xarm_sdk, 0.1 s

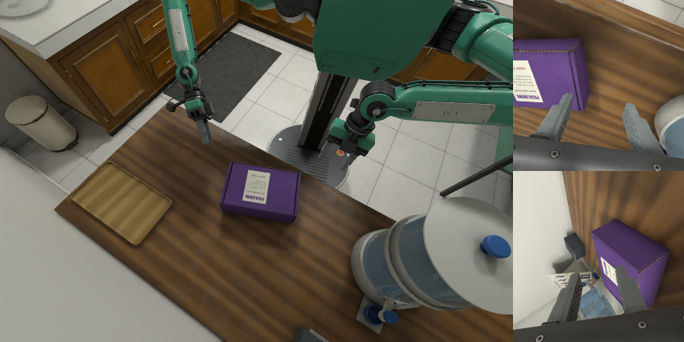R 505 -414 163, 74 50 -45, -50 -5 -86, 40. L 504 -23 210, 25 -15 -96, 15 98 -11, 60. Base. Camera 897 -167 806, -45 -9 -89, -25 97 3
right.set_servo_cartesian([505.4, -413.5, 162.9, -117.7, 12.5, -62.3])
right.set_gripper_position(311)
left.set_servo_cartesian([504.0, -22.6, 210.0, -173.3, 15.7, 173.0])
left.set_gripper_position(465)
base.move(0.0, 0.0, 0.0)

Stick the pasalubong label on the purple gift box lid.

finish()
